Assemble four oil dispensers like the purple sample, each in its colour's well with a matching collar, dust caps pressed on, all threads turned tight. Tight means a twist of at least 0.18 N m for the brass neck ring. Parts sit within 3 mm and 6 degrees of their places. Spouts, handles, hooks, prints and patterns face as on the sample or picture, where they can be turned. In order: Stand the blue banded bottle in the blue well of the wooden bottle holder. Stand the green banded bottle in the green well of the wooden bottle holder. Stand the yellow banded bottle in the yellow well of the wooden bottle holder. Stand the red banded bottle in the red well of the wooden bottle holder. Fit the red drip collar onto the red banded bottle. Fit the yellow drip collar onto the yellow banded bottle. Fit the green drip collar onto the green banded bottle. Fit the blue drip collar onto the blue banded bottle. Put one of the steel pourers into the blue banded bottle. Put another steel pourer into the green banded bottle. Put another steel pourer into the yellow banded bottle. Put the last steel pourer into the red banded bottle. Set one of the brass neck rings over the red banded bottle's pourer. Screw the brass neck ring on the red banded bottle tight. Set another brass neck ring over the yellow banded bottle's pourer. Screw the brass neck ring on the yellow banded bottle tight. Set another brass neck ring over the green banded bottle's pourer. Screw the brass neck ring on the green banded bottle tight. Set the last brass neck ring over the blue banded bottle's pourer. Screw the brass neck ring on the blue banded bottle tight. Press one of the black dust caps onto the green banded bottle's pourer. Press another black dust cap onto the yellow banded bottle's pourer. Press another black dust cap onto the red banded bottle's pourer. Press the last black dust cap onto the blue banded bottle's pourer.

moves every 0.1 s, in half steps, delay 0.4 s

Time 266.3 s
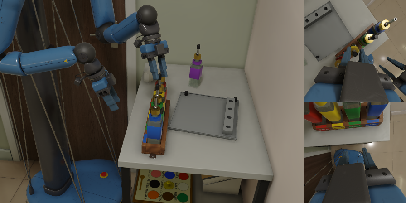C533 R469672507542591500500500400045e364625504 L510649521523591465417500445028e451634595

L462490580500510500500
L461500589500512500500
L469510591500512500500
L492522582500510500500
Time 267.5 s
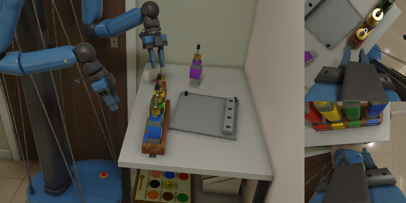C533 R469672507543590500500500400045e364625505 L511658557516590460408500462028e434635611

L570560534502512498500
L567562530502510500500
L561562527500510500500
L542552518500508498500
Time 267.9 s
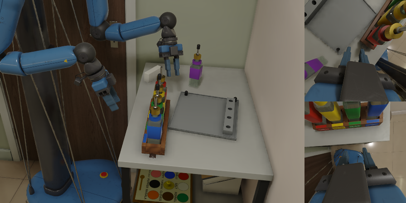C533 R469672507543591500500500400045e364625504 L527671565512590459404500471028e443636607

L521540509
L508522503
hold
L498498500
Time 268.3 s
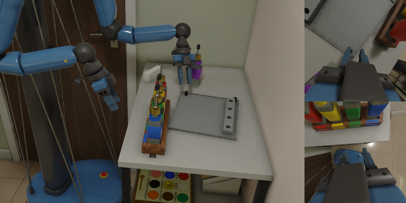C533 R469672507542591500500500400045e364625504 L541685571508590458402499479028e456634606

hold
L500502500
L500520500
L500536500
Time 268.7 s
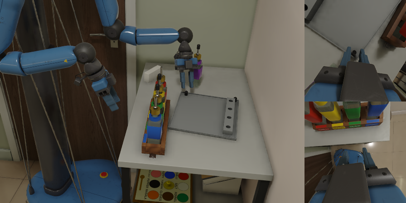C533 R469672507543591500500500400045e364625504 L543689572509591458402500480028e459634606

L500532500500502500500
L500520500
L500510500
hold
